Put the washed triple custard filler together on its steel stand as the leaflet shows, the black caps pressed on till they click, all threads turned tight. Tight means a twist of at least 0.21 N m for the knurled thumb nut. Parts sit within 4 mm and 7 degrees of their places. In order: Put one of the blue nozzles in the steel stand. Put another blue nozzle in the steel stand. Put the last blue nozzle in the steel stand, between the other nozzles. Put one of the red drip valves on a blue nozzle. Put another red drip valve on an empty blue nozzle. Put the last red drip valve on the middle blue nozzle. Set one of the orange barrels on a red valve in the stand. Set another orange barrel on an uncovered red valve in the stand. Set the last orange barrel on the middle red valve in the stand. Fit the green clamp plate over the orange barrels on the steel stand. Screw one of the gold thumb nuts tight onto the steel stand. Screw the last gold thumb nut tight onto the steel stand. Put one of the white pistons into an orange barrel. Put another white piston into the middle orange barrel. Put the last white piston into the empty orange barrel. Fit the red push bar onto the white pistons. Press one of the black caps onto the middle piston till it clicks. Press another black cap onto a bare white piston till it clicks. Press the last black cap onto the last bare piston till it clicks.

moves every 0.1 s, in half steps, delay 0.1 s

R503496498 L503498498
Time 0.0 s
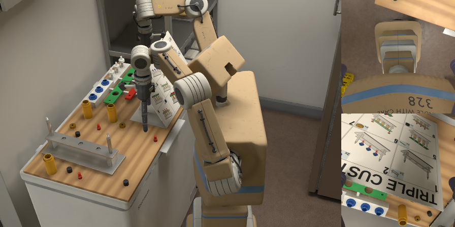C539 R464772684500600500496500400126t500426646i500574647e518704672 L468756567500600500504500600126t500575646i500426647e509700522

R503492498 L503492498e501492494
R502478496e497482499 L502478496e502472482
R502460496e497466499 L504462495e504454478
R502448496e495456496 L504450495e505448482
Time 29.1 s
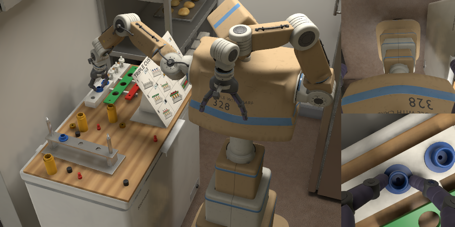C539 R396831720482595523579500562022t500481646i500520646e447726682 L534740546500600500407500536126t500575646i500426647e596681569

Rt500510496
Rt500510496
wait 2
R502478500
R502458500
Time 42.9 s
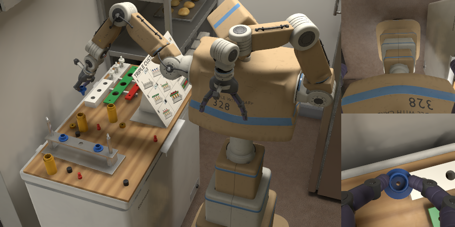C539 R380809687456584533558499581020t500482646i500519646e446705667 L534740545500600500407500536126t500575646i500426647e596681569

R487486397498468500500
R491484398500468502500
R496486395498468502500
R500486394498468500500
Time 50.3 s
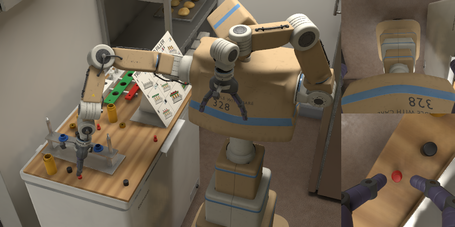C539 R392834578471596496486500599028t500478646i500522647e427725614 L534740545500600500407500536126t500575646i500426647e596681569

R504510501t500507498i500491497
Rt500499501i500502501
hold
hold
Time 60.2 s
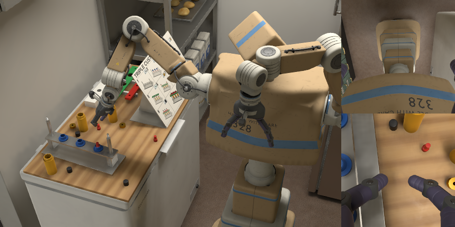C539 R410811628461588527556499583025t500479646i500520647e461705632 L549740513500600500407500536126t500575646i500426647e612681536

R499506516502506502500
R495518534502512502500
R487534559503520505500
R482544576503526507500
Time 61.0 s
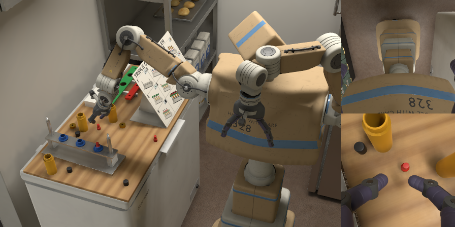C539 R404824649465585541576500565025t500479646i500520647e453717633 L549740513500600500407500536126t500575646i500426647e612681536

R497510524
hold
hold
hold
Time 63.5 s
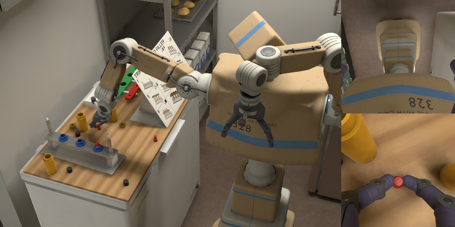C539 R403837654466584543579500562007t500488646i500512646e448727631 L549740513500600500407500536126t500575646i500426647e612681536

hold
R502478500t500510496
R497458495500498500500
R482446480500486500500
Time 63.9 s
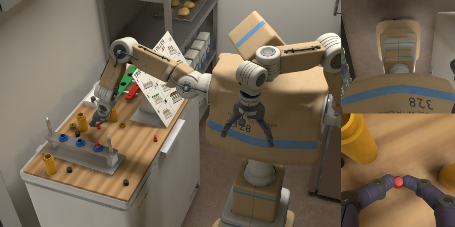C539 R402833653466584543578500562007t500489645i500512646e449724632 L549740513500600500407500536126t500575646i500426647e612681536

R466442460500474500500
R451444442500460500500
R443446432500452502500e512478503
R444448427500448502500e510482502
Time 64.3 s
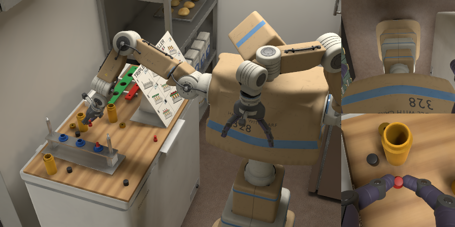C539 R392822642456584533560500580007t500489646i500512646e452717632 L549740513500600500407500536126t500575646i500426647e612681536

R447448421500446500500e509482498
R454448420500446500500
R460450422500448502500
R470458438500458502500
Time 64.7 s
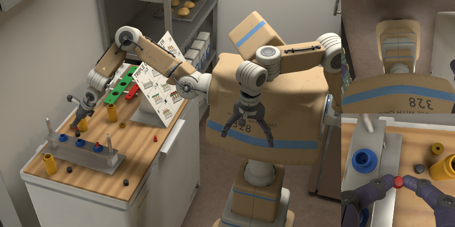C539 R381812625447583515526499597007t500489646i500512646e454713631 L549740513500600500407500536126t500575646i500426647e612681536

R483472457498472500500
R491484478498486500500
hold
R504496501
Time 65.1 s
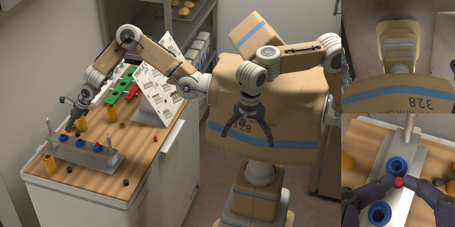C539 R378809619446584507513500599007t500489646i500512646e455712630 L549740513500600500407500536126t500575646i500426647e612681536

R503496503500500502500
hold
hold
R491502502
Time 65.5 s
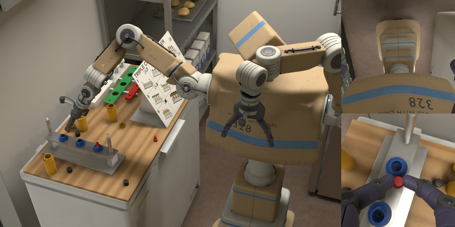C539 R378809619445583507513500599007t500489646i500512646e455712631 L549740513500600500407500536126t500575646i500426647e612681536

R479506502502500500500
R469510502
R469512503504500501500
R481514504
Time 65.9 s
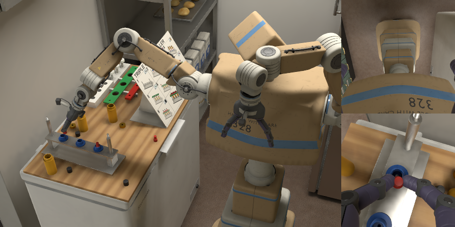C539 R372811619445583508513498599007t500489646i500512646e451716628 L549740513500600500407500536126t500575646i500426647e612681536

R493516503
R500516502500500500500
R502516500
R504516501
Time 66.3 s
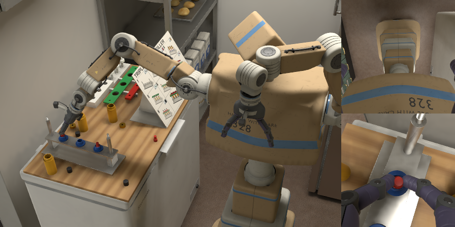C539 R371816619446583509513498599007t500489646i500512646e449719628 L549740513500600500407500536126t500575646i500426647e612681536

R504514501
R502508500
hold
hold
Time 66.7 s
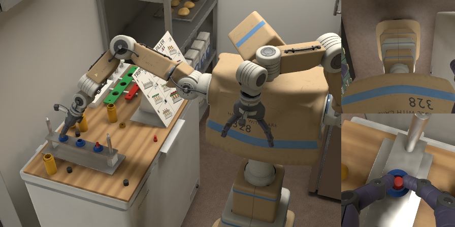C539 R371818619445583509513498599006t500489646i500512646e448721627 L549740513500600500407500536126t500575646i500426647e612681536

hold
Rt500508497i500488495
Rt500503499i500496499
Rt500499500i500501500
Rt500497500i500503500
Rt500495500i500504500
hold
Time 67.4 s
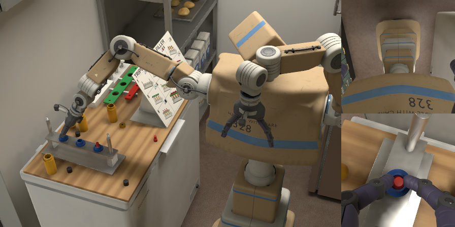C539 R371818619446583509513498599011t500486646i500514646e448721627 L549740513500600500407500536126t500575646i500426647e612681536

Rt500497500
Rt500498500i500502500
hold
hold
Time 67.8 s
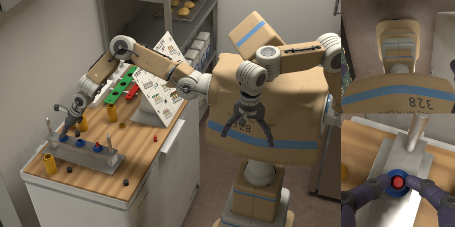C539 R371818619445583509513498599019t500482646i500517646e448721627 L549740513500600500407500536126t500575646i500426647e612681536

hold
R504478501t500497500i500503500
R506458501
R512446503500506500500
R520452502500514500500
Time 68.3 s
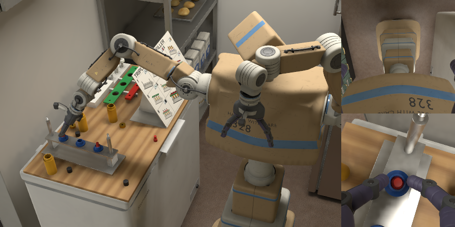C539 R371813619445583509513498599024t500479646i500520646e451717628 L549740513500600500407500536126t500575646i500426647e612681536

R540472503500530500500
R562494505500546500500
R578510507498558500500
R587518506498564500500
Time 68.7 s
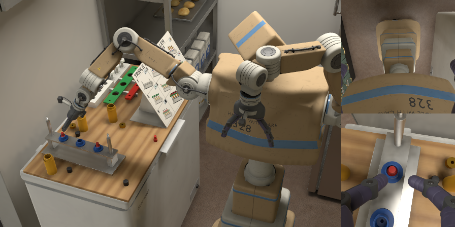C539 R381809620449583522537498593025t500479646i500520646e452713626 L549740513500600500407500536126t500575646i500426647e612681536

R591520507500566500500
R594520510500566498500
R600520511500568498500
R602520512500568498500e478518460
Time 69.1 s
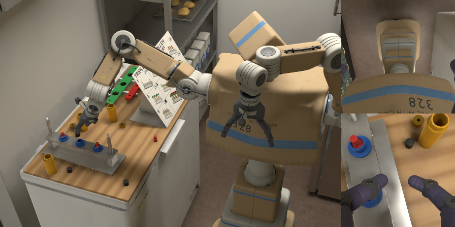C539 R399813622464584541574499567025t500479646i500520646e448717622 L549740513500600500407500536126t500575646i500426647e612681536

R604520510500568500500e484500452
R606520511500566500500e489494448
R606520512500564498500e492500463
R608520513500564498500e491510486
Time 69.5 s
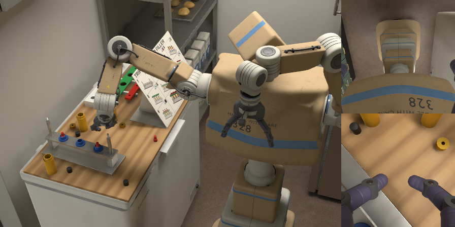C539 R420818624485583553596500527025t500479646i500520646e446716614 L549740513500600500407500536126t500575646i500426647e612681536

R606520512500564498500e493516505
R606520512498562500500
R608520513498560500500
R606516512498558498500
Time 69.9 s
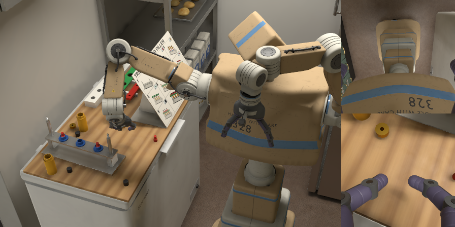C539 R442822627508584554599501483025t500479646i500520646e445718616 L549740513500600500407500536126t500575646i500426647e612681536

R606516512500558498500
R601514514500554498500
R581512511500542498500
R558508506498528500500
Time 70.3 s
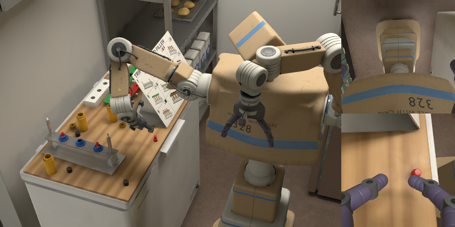C539 R463826629528583547585501448025t500479646i500520646e447719620 L549740513500600500407500536126t500575646i500426647e612681536

R530502502498516500500
R512498503
hold
hold
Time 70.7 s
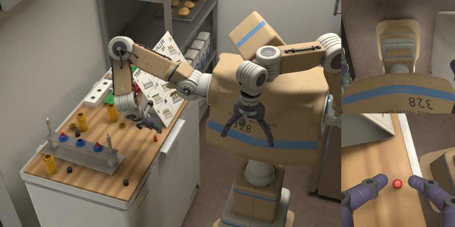C539 R468827630533584544580500440025t500479646i500520646e447718621 L549740513500600500407500536126t500575646i500426647e612681536

R502508500
R502520498
R502530498
R500536500
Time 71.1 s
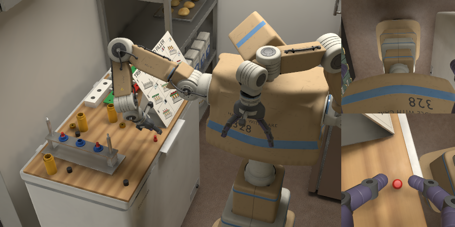C539 R468830629533584543580500440025t500479646i500520646e445723621 L549740513500600500407500536126t500575646i500426647e612681536

R502534500
R502526500
hold
R504502501
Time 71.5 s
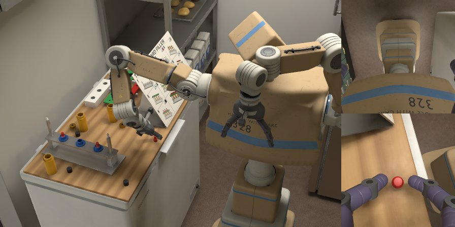C539 R468837629533584544580500439025t500479646i500520646e443729621 L549740513500600500407500536126t500575646i500426647e612681536

hold
hold
Rt500505500i500496500
hold
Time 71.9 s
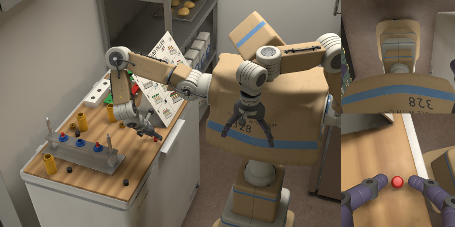C539 R468837629533584544580500440024t500480646i500520646e443729621 L549740513500600500407500536126t500575646i500426647e612681536

Ri500496500
Rt500505500i500496500
Ri500496500
Rt500504500i500496500
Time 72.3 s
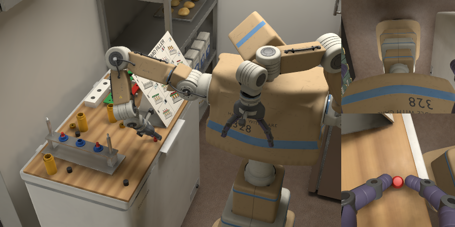C539 R468837629533584544580500440012t500486646i500515646e443729621 L549740513500600500407500536126t500575646i500426647e612681536

Rt500505500i500496500
Rt500500501i500498500
Rt500503499i500494498
Rt500507496i500488495
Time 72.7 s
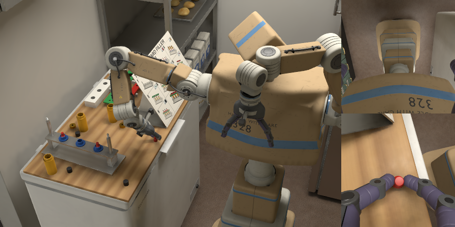C539 R468837629533584544580500440009t500487647i500513647e443729621 L549740513500600500407500536126t500575646i500426647e612681536

Rt500511495i500484493
Rt500510495i500485493
Rt500511495i500484493
hold
Ri500485494
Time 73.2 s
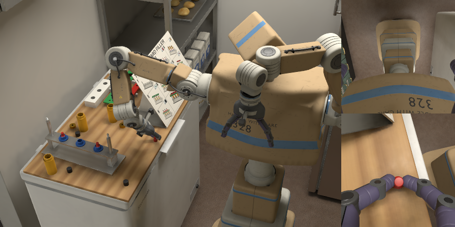C539 R468837629533584544580500440007t500489645i500512646e443729621 L549740513500600500407500536126t500575646i500426647e612681536

R502494500
R502480500500498500500
R498464500500496500500
R483456494500482500500
R468454487500466500500
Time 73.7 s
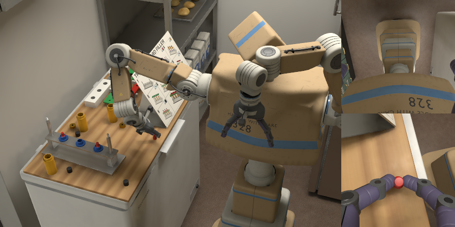C539 R466831629530584545583500444007t500489645i500512646e445724621 L549740513500600500407500536126t500575646i500426647e612681536

R454462484500450500500
R445470482500440500500e493498476
R439476481502436500500e490488451
R437476478502436500500e495478446
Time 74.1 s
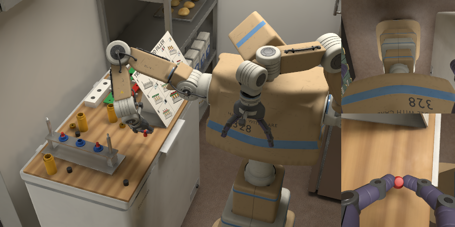C539 R454825625511584554598500481007t500489645i500512646e444721615 L549740513500600500407500536126t500575646i500426647e612681536

R437476478500436500500e502470451
R437476480500436502500e508466461
R434476482500436502500e510468473
R435476480500436502500
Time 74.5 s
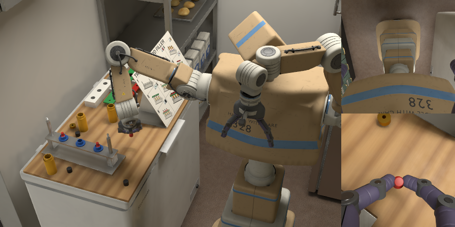C539 R440821620486584553596499527007t500489645i500512646e445715607 L549740513500600500407500536126t500575646i500426647e612681536

R430474481500436502500
R432474481500436500500e516480530
R430474483500434500500e521480545
R430476483498436502500
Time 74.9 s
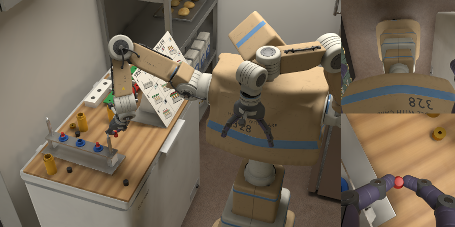C539 R424816616464584541574499567007t500489645i500512646e449710612 L549740513500600500407500536126t500575646i500426647e612681536

R426474484500436502500
R426474484500436502500
R426474484500436502500
R430476485500440502500
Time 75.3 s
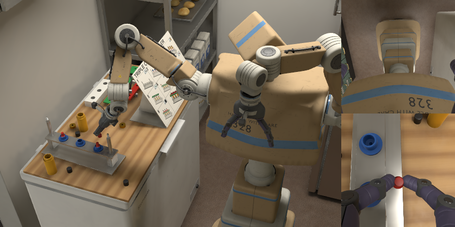C539 R408812612450584521537499593007t500489645i500512646e456706624 L549740513500600500407500536126t500575646i500426647e612681536

R443480488500452502500
R463486492498466500500
R483490494498482500500
hold
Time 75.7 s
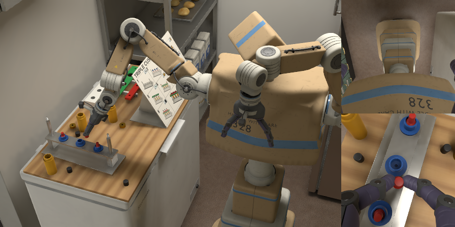C539 R398809609446584507512500599007t500489645i500512646e459705630 L549740513500600500407500536126t500575646i500426647e612681536

hold
hold
R491502504
R476506505
R471512504
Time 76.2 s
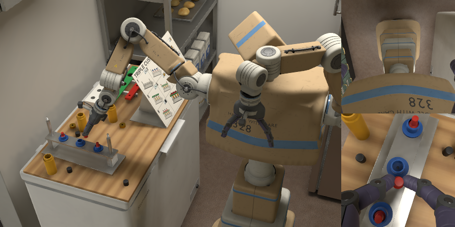C539 R397809609446584507512500599007t500489645i500512646e458707630 L549740513500600500407500536126t500575646i500426647e612681536

R469514503502500500500
R481514504
R493516503
R500516502
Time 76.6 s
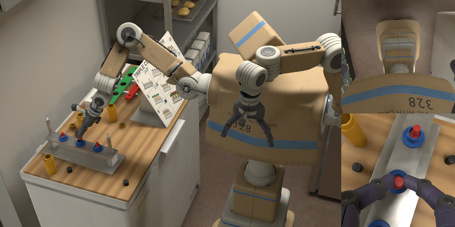C539 R391813610446584507512499599007t500489645i500512646e455711629 L549740513500600500407500536126t500575646i500426647e612681536

R502518502
R502516500
R504514501
R504508501
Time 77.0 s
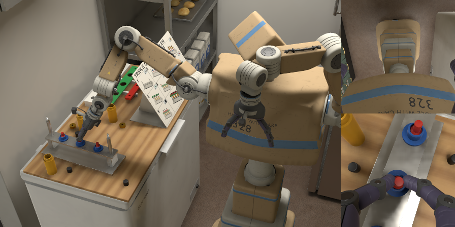C539 R391817610446584507512499599007t500489645i500512646e453714629 L549740513500600500407500536126t500575646i500426647e612681536

hold
hold
hold
Rt500505498i500492497
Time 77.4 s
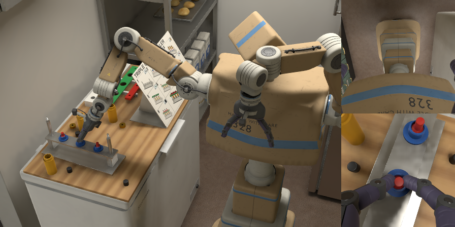C539 R391818610446584507512499599006t500489645i500512646e453714629 L549740513500600500407500536126t500575646i500426647e612681536

Rt500500501i500499500
Rt500498500i500502500
Rt500496500i500504500
Rt500496499i500505500
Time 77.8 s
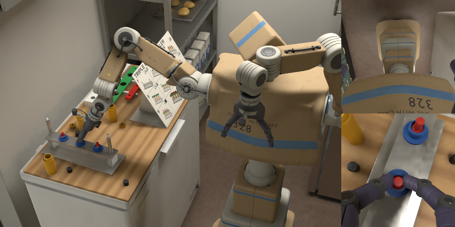C539 R391818610446584507512499599010t500486646i500513646e453714629 L549740513500600500407500536126t500575646i500426647e612681536

hold
Ri500505501
Rt500499500
Rt500499501
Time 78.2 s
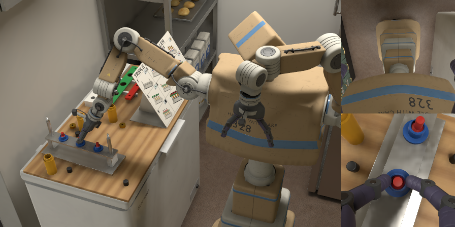C539 R391818610446584507512499599018t500483646i500518646e452714629 L549740513500600500407500536126t500575646i500426647e612681536

Rt500498501
hold
Rt500499500
hold
R502486500t500488500i500512501
R502466500t500483500i500518501
R498452498500498500500
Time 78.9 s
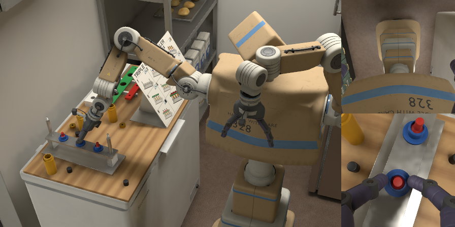C539 R391816610446584508512499599037t500472647i500526647e454712629 L549740513500600500407500536126t500575646i500426647e612681536

R490448492500492500500
R472462480500484500500
R448480464498474500500
R432498453498464500500
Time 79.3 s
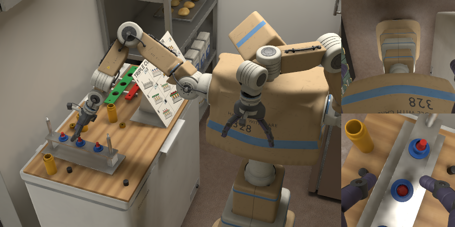C539 R384809605446584501501499600054t500464646i500535647e455710628 L549740513500600500407500536126t500575646i500426647e612681536

R427506450500462500500
R425508449500460502500
R427508450498460502500
R436508456498466502500
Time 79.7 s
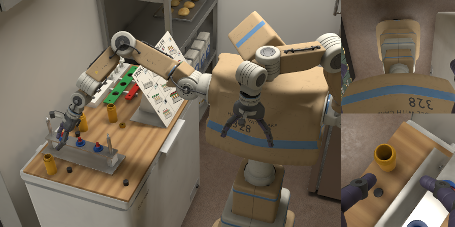C539 R369811594448584486473500596054t500464646i500535647e448719624 L549740513500600500407500536126t500575646i500426647e612681536

R452506465500474502500
R472502480500484502500
hold
hold
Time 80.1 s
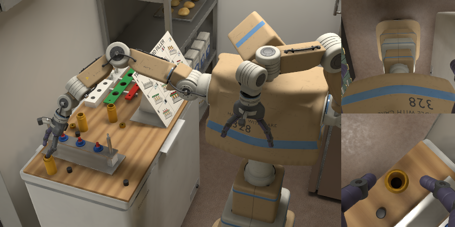C539 R361812589450584479461500592054t500464646i500535647e444726621 L549740513500600500407500536126t500575646i500426647e612681536

hold
hold
R502510500
R502522500
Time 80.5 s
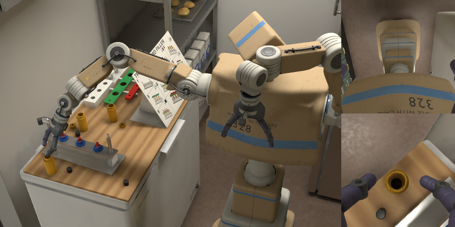C539 R361813589450584479461500592054t500464646i500535647e444726621 L549740513500600500407500536126t500575646i500426647e612681536

R504532501
R504538501
R504538501500500502500
R504536501
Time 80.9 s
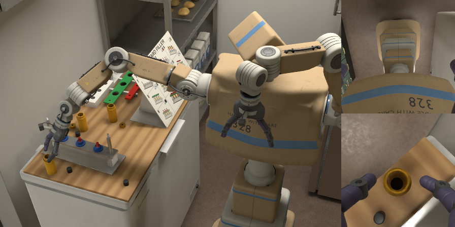C539 R361821589450584479461500592054t500464646i500535647e442732621 L549740513500600500407500536126t500575646i500426647e612681536

R504530501
R503524503
R503514503
hold
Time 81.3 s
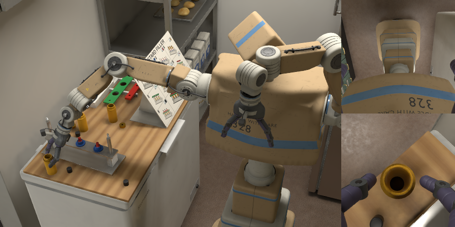C539 R361827589449584479461500592054t500464646i500535647e441736620 L549740513500600500407500536126t500575646i500426647e612681536

hold
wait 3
R506494501
hold
hold
